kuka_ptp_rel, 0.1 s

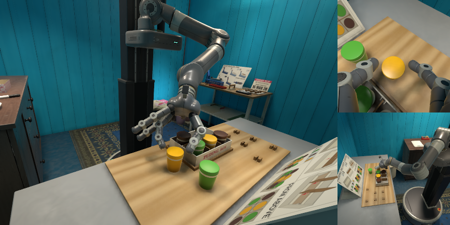R joints -47 106 -59 111 149 31 32, 597 -263 94, 46 -61 -64, -80 -60 0, 59, tips 0 -42 176, 30 125 157, 0 40 178, -30 125 157. Torso joints 924. Base. Camera 880 -559 341, -70 63 -34, 65 76 8

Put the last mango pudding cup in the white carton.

PTP_REL {A1 0.40, A2 -0.03, A3 0.56, A4 -0.47, A5 1.38, A6 -0.47, A7 -1.26}
GRIP(51.5)
SET_middle({middle_x 0.0, middle_y -1.1, middle_z 0.0})
